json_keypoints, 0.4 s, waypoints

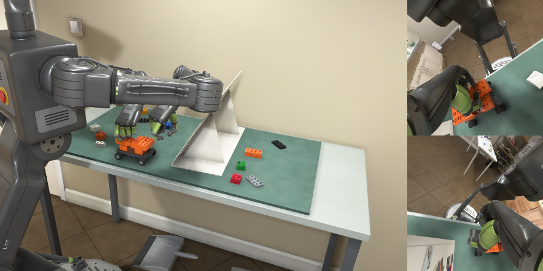R 361 -165 138, 0 0 -100, -100 -3 0, 11, tips 18 29 106, 17 66 108, 7 44 74, -10 40 66, -22 39 59. L 311 -1 88, 0 1 -100, 93 37 0, 8, tips 18 -31 106, 18 -63 108, 7 -45 63, -10 -43 56, -22 -42 50. Base. Camera -324 -979 693, 65 61 -45, 69 -72 4
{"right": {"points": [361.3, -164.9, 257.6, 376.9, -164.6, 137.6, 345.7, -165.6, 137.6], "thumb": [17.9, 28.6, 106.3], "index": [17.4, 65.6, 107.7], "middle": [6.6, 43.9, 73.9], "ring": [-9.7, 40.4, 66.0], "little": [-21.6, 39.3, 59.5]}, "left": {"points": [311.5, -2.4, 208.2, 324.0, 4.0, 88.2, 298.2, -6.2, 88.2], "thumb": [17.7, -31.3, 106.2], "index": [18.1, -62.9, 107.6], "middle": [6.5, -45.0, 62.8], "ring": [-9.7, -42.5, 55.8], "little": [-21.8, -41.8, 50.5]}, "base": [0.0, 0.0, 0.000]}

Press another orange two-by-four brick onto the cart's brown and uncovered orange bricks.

{"right": {"points": [361.4, -164.8, 257.6, 376.8, -164.6, 137.6, 345.9, -165.6, 137.6], "thumb": [17.8, 29.0, 105.9], "index": [18.0, 65.3, 107.6], "middle": [6.5, 43.9, 74.0], "little": [-21.3, 39.0, 59.2]}, "left": {"points": [310.4, -0.9, 193.4, 319.3, 4.2, 73.5, 300.7, -3.2, 73.4], "thumb": [18.0, -38.8, 103.2], "index": [19.7, -55.0, 104.6], "middle": [6.6, -45.1, 62.7], "ring": [-10.2, -42.1, 56.4], "little": [-21.3, -41.4, 50.8]}}
